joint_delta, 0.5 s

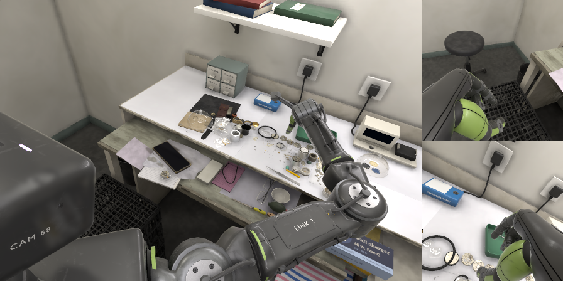R joints 123 85 -120 78 59 -51 58, 505 -674 992, 30 -5 -95, 60 -77 23, 33, tips 15 14 125, 15 80 126, 7 44 74, -10 40 66, -22 39 60. L joints 69 38 -89 135 21 -97 149, 433 67 885, 39 -50 -77, -73 -68 7, 13, tips 15 -27 124, 16 -67 125, 6 -43 74, -10 -40 66, -21 -39 60. Torso joints 363. Camera -110 -171 1544, 71 -23 -67, -25 -97 7

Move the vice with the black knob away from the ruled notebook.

R488511554696510395499499t500501500i500498500m500500500r500501500l500500499 L500499500500500499500499t500500500i500500500m500500500l500500500
